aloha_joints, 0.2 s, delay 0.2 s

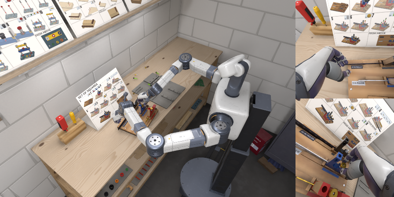R joints 91 24 -105 93 52 -68 87, 624 -55 90, 0 0 -100, 100 -9 0, 4, tips 14 33 124, 16 60 125, 7 44 69, -10 40 61, -21 40 55. L joints 86 36 -87 76 75 -62 67, 690 153 148, -13 -40 -91, -94 -25 24, 18, tips 15 -31 124, 21 -64 125, 4 -63 125, -12 -64 122, -27 -66 110. Torso joints 728. Base. Camera 172 970 1253, 26 -67 -70, -93 -36 -1
[1.495, 0.630, -1.517, 1.335, 1.316, -1.088, 1.171, 0.19, 0.015, -0.031, 0.124, 0.021, -0.064, 0.125, 0.004, -0.063, 0.125, -0.012, -0.064, 0.122, -0.027, -0.066, 0.110, 1.588, 0.411, -1.841, 1.619, 0.905, -1.191, 1.511, 0.04, 0.014, 0.033, 0.124, 0.016, 0.060, 0.125, 0.007, 0.044, 0.069, -0.010, 0.040, 0.061, -0.021, 0.040, 0.055, 0.728, 0.000, 0.000, 0.000]

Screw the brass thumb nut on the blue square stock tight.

[1.494, 0.631, -1.517, 1.337, 1.314, -1.087, 1.174, 0.19, 0.015, -0.031, 0.124, 0.021, -0.064, 0.125, 0.004, -0.063, 0.125, -0.012, -0.064, 0.122, -0.027, -0.066, 0.110, 1.583, 0.341, -1.834, 1.572, 0.914, -1.360, 1.719, 0.00, 0.019, 0.054, 0.116, 0.019, 0.040, 0.117, 0.007, 0.044, 0.065, -0.010, 0.041, 0.058, -0.021, 0.041, 0.052, 0.729, 0.000, 0.000, 0.000]
